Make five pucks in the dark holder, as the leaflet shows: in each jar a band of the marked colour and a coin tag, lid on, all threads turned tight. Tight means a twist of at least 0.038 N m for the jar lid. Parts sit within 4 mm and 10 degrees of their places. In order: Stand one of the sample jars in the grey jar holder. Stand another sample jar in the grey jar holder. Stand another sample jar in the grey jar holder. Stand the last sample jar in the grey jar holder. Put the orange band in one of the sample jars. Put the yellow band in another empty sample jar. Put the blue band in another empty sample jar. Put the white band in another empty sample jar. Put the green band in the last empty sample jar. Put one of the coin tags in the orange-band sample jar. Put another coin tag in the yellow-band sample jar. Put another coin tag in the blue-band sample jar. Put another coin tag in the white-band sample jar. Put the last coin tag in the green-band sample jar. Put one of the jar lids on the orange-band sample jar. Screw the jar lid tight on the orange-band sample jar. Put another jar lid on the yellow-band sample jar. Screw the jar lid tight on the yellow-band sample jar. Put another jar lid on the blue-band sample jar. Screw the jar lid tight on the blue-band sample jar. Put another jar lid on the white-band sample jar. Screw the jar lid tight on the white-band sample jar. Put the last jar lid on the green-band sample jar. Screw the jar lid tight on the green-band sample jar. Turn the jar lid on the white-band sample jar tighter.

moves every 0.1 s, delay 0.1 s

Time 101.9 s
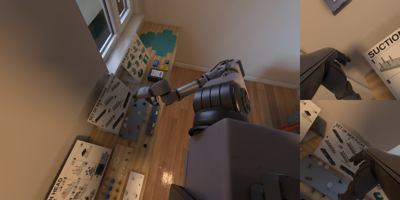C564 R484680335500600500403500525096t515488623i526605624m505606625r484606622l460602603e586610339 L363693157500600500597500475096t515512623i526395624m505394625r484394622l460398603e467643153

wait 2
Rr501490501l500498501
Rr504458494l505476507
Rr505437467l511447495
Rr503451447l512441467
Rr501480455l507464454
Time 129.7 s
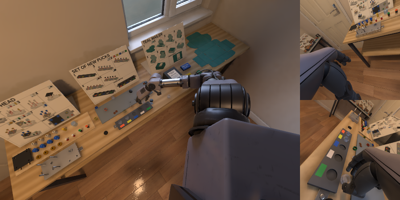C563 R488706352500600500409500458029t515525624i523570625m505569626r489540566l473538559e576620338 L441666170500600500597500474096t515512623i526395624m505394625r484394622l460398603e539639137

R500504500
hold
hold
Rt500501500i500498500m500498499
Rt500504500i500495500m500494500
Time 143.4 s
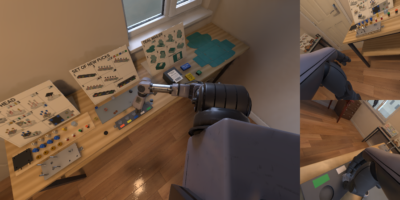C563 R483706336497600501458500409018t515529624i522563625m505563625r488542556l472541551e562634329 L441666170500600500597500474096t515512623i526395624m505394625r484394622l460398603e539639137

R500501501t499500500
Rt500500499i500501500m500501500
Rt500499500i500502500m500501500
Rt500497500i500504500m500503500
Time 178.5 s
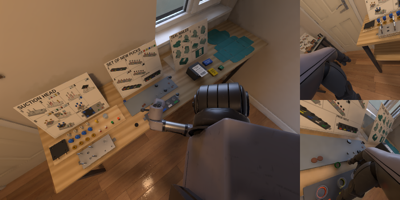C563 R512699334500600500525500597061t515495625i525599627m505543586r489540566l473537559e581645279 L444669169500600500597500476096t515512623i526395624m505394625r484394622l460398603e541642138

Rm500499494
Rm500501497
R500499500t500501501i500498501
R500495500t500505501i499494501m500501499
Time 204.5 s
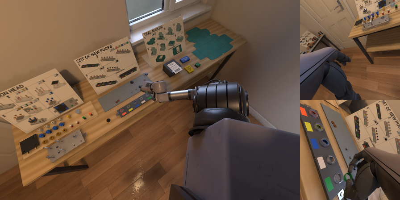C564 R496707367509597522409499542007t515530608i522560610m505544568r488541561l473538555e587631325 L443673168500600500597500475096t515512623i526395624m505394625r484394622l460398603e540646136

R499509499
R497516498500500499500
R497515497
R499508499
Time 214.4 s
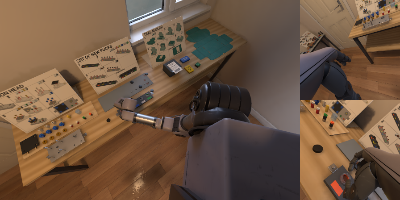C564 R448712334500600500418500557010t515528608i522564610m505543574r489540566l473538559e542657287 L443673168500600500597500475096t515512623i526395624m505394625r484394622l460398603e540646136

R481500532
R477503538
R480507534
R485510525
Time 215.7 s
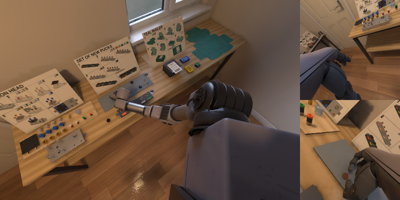C564 R436716352500600500418500557010t515528608i522564610m505543574r489540566l473538559e527653301 L443673168500600500597500475096t515512623i526395624m505394625r484394622l460398603e540646136

R498508499
R501506500
R500503500
hold
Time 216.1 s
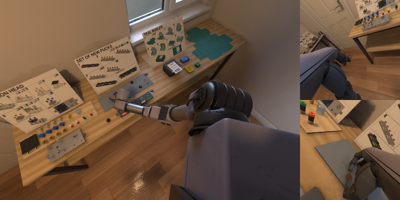C564 R435719352499600500417500556010t515528608i522564610m505543574r489540566l473538559e525653300 L443673168500600500597500475096t515512623i526395624m505394625r484394622l460398603e540646136

hold
Rt500501500i500498500
Rt500505500i500495500
hold
Ri500495500
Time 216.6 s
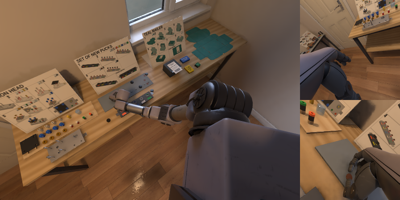C564 R435719352499600500417500556006t515531608i522561610m505543574r489540566l473538559e525653300 L443673168500600500597500475096t515512623i526395624m505394625r484394622l460398603e540646136

Rt500502500i500495500
R501501500t500499499i500499499
Rt501502498i500497497m500500498r500500498l500500498
Rm500500497r500500497
Rt501504499i500496499m500500497r500500497l500500497
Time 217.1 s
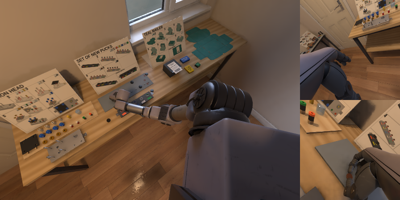C564 R435719352499600500417500557004t515531608i522559609m505543574r489540565l473538559e525653300 L443673168500600500597500475096t515512623i526395624m505394625r484394622l460398603e540646136

Rm500500497r500500497
Rm500500497r500500497l500500498
Rm500500497r500500497l500500498
hold
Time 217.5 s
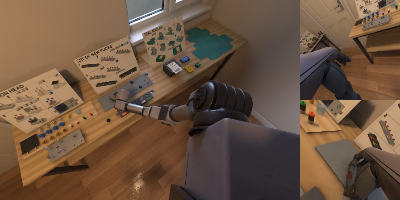C564 R435719352499600500417500556004t516531608i522558610m505543569r489540561l473538556e525653300 L443673168500600500597500475096t515512623i526395624m505394625r484394622l460398603e540646136

R500501500m500500497r500501498l500501498
hold
R500500500
R500497500m500501499r500501499l500501499
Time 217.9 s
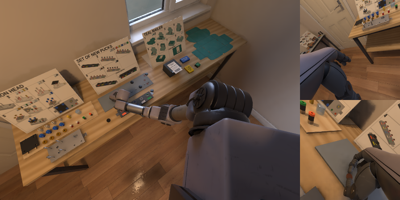C564 R435719352499600500417500557004t515531608i522558610m505543566r488541558l473539553e525653300 L443673168500600500597500475096t515512623i526395624m505394625r484394622l460398603e540646136

R502492499
R514481496
R528474491
R544479485
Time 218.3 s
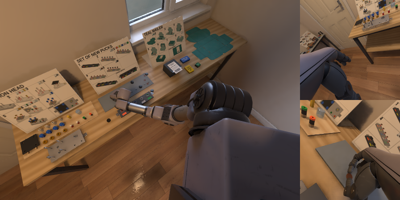C564 R439713351499600500418499557005t516532608i522559610m505544565r488542557l472539552e529654300 L443673168500600500597500475096t515512623i526395624m505394625r484394622l460398603e540646136

R552488482
R548496484500500499500
R535499488
R518499494
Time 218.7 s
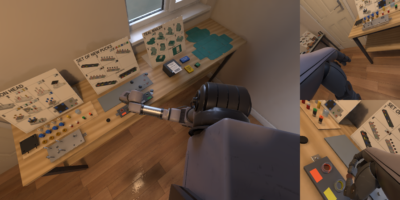C564 R459709344500600501418500557005t516532608i522559610m505544565r488542557l472540552e552655298 L443673168500600500597500475096t515512623i526395624m505394625r484394622l460398603e540646135

R505500498
hold
hold
R497508497
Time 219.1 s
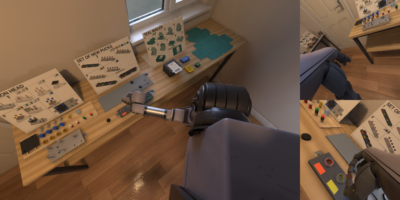C564 R462709342500600500418500557005t516532608i522559610m505544565r488542557l472540552e557655298 L443673168500600500597500475096t515512623i526395624m505394625r484394622l460398603e540646136

R494515494
R495513495
R498508499
R500504501
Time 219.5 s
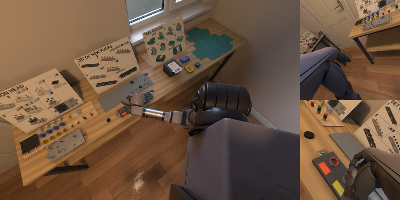C564 R460713341500600500417500556005t516532608i522559610m505544565r488542557l472540552e554656295 L443673168500600500597500475096t515512623i526395624m505394625r484394622l460398603e540646136

Rt500503499
Rt500501500i500499500
Rt500499500i500501500
hold
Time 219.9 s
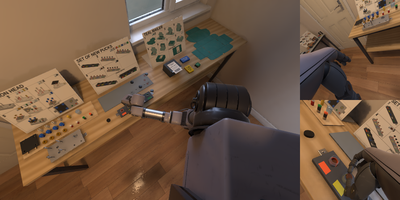C564 R460714341500600500418500557005t515531608i522559610m505544565r488542557l472540552e554656295 L443673168500600500597500475096t515512623i526395624m505394625r484394622l460398603e540646136

Rt500498500i500502500
Rt500496500i500505500m500499504r500499504l500499503
Rt500497500i500505500m500500506r500499505l500499504
Rt500499500m500500506r500499506l500499505
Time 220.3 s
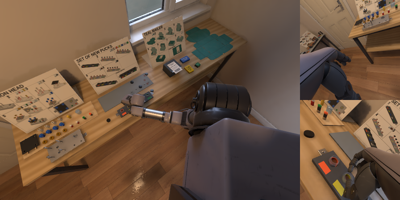C564 R460714341500600500418500557009t515529608i522562610m505544567r488541560l473539554e554656295 L443673168500600500597500475096t515512623i526395624m505394625r484394622l460398603e540646136

Rm500500505r500499505l500499504
hold
Rm500500502
Rl500500501
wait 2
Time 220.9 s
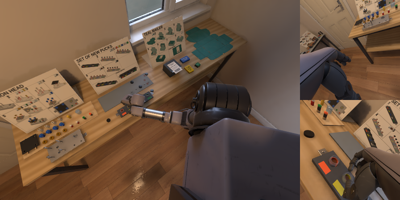C564 R460714341500600500418500557011t515528608i522565610m505544574r489540566l473538559e554656295 L443673168500600500597500475096t515512623i526395624m505394625r484394622l460398603e540646136

R500496500
R501493502
R507494514500497500500
R513497528500494500500
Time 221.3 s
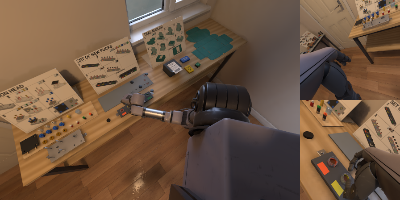C564 R460712342500600500417500556011t515528608i522565610m505544574r489540566l473538560e555656295 L443673168500600500597500475096t515512623i526395624m505394625r484394622l460398603e540646136

R520498544500490500500
R524499553499488500500
R526499558499487501500
R527499559500487500500
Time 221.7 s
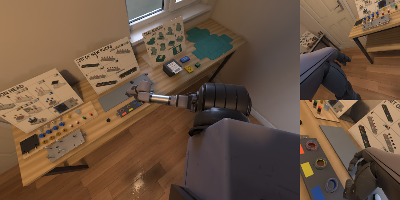C564 R469712362500600500409500542011t515528608i522565610m505544574r489540566l473538560e563648315 L443673168500600500597500475096t515512623i526395624m505394625r484394622l460398603e540646135

R528500559500487500500
R527501558500487500500
R527503558500487500500
R525506555500487500500
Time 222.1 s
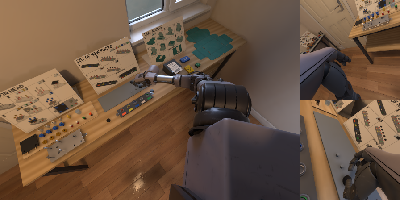C564 R482712388500600500403500523011t515528608i522565610m505544574r489540566l473538560e565632337 L443673168500600500597500475096t515512623i526395624m505394625r484394622l460398603e540646135

R521508547500489500500
R515509534500492500500
R508507516500495500500
hold
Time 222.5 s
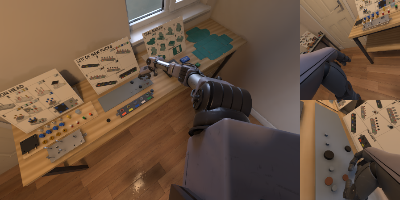C564 R490715406499600500400499509011t515528608i522565610m505544574r489540566l473538560e550627345 L443673168500600500597500475096t515512623i526395624m505394625r484394622l460398603e540646136

R501502500
hold
hold
R497502498
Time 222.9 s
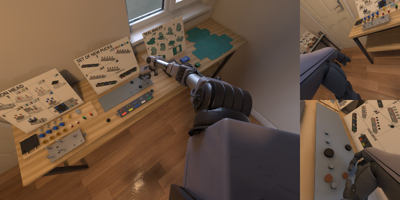C564 R490716407500600500400500508011t515528608i522565610m505544574r489540566l473538560e547627346 L443673168500600500597500475096t515512623i526395624m505394625r484394622l460398603e540646136

R496505496
R496507497
R498508499
R500506500
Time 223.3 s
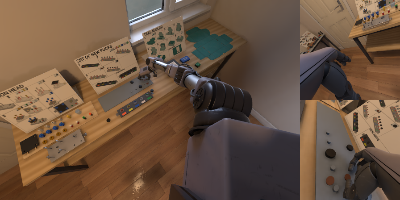C564 R489718406500600500400500508011t515528608i522565610m505544574r489540566l473538560e545628345 L443673168500600500597500475096t515512623i526395624m505394625r484394622l460398603e540646136

R500503500
hold
R501502499
Rt500501500i500499500
Rt500504500i499495500
hold
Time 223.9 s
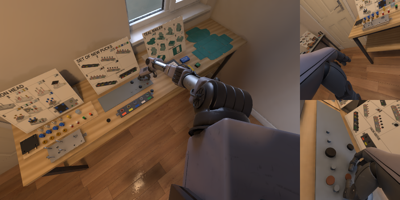C564 R489719406500600500400500508010t515528608i522564609m505544574r489540566l473538560e543628344 L443673168500600500597500475096t515512623i526395624m505394625r484394622l460398603e540646136

Rt500504500i500496500
Ri500496501
Rt500499500i500499500
Rt501501499i500497498m500500498r500500498l500500498
Rt501502499m500500497r500500497
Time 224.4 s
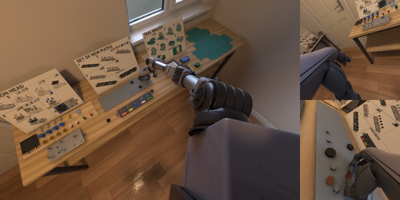C564 R489719406500600500400500508004t515531608i522559610m505544574r489540566l473538560e543628344 L443673168500600500597500475096t515512623i526395624m505394625r484394622l460398603e540646136

Rt501504499i500496499m500500497r500500497l500500497
Rm500500497r500500497
Rm500500497r500500497l500500498
R501502499m500500497r500500497l500500498
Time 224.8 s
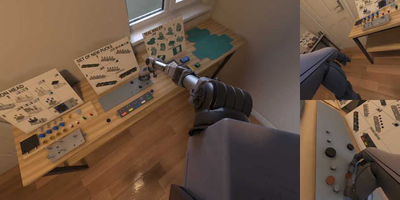C564 R489719406500600500400500508004t516531608i522558609m505544570r489540562l473538557e543628344 L443673168500600500597500475096t515512623i526395624m505394625r484394622l460398603e540646136

hold
Rm500500497r500501498l500500498
hold
R501501499
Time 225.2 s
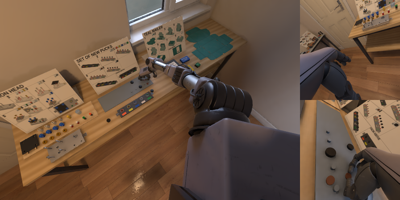C564 R489719406500600500400500508005t516531608i522558609m505544566r488541559l473538554e543628345 L443673168500600500597500475096t515512623i526395624m505394625r484394622l460398603e540646136

R501498499t500504499m500501499r500501499l500501499
R501494498500501500500
R498488490500503500500
R495484480500506500500
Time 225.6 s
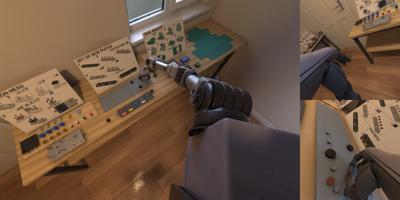C564 R489717405500600500400500509005t515531608i522558610m505545565r488542557l473539553e546628345 L443673168500600500597500475096t515512623i526395624m505394625r484394622l460398603e540646136

R492485467500509500500
R488487455500512500500
R484489446499514501500
R482492441499516501500t501505499i499495498l500501499
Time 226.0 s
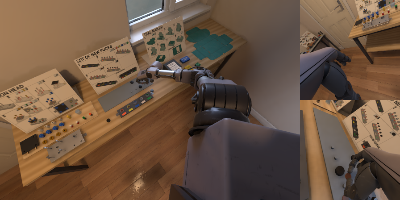C564 R484711389501600500403501524005t515531608i522558610m505545565r488542557l473539553e565628341 L443673168500600500597500475096t515512623i526395624m505394625r484394622l460398603e540646135

R482495440500516501500
R482498439500517501500
R483499442500517501500
R486500453500513500500
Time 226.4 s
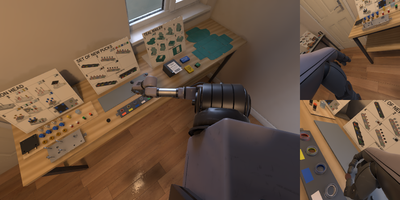C564 R477709363500600500412500547005t515531609i522558610m505545565r488542557l472540552e572639325 L443673168500600500597500475096t515512623i526395624m505394625r484394622l460398603e540646136

R490500468500509500500
R495500485
R499500495500501500500
hold
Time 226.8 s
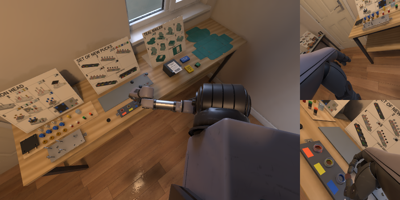C564 R473709351499600500418500557005t515531609i522558610m505545565r488542557l472540552e570649309 L443673168500600500597500475096t515512623i526395624m505394625r484394622l460398603e540646136

hold
hold
R497508499
R495515498
R495513497
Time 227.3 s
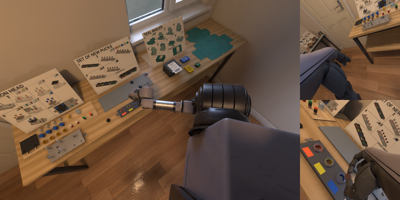C564 R473710351500600500418500557005t515531609i522558610m505545565r488542557l472540552e569649308 L443673168500600500597500475096t515512623i526395624m505394625r484394622l460398603e540646136

R498508499
hold
Rt501504498i500497498
R500500500t500501499i500499499
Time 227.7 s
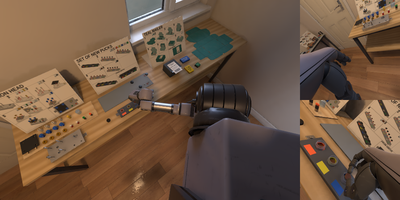C564 R472714350500600500418500557005t515531609i522558610m505545565r488542557l472540552e566651305 L443673168500600500597500475096t515512623i526395624m505394625r484394622l460398603e540646136

Rt500499500i500501500
hold
Rt500498500i500501500
Rt500496500i500505500m500499504r500499503l500499503
Ri501506500m500499506r500499505l500499505
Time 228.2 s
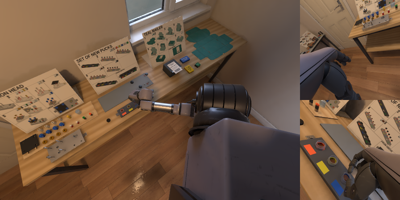C564 R472714350500600500418500557006t515530609i522558610m505545565r488542557l472540552e566651305 L443673168500600500597500475096t515512623i526395624m505394625r484394622l460398603e540646136

Rt501499500m500499507r500498506
Rm500500505r500499505l500499504
Rm500500503l500499503
Rm500500502r500500502
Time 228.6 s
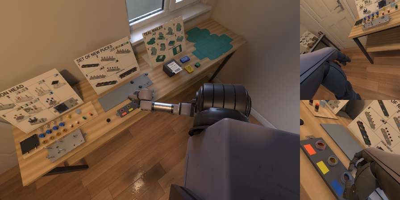C564 R472714350500600500418500557011t515528609i522564610m505543572r489540564l473538557e566651306 L443673168500600500597500475096t515512623i526395624m505394625r484394622l460398603e540646136

hold
hold
R500496500
R501493502
R507494512500502500500
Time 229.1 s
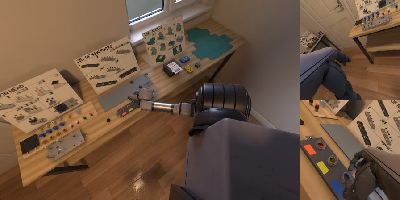C564 R472713350500600500418500557011t516528609i522564610m505543574r489540566l473538559e567651306 L443673168500600500597500475096t515512623i526395624m505394625r484394622l460398603e540646136

R514497525500503499500
R521498538500504499500
R526499547500505500500
R529500551500505500500
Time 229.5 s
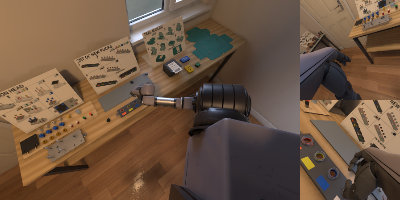C564 R478712360500600500420500560011t516528609i522564610m505543574r489540566l473538559e571645315 L443673168500600500597500475096t515512623i526395624m505394625r484394622l460398603e540646136

R529501551500505500500
R528503550500506500500
R527506549501506500500
R522509540501504500500
